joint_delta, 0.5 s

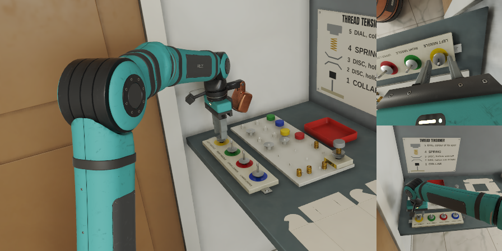R joints -49 15 93 0 72 48, 541 554 50, 0 0 -100, -2 100 0, 39. Camera 163 -444 600, 24 87 -43, 94 -32 -14

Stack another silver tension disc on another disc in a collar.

R545548412500540455503
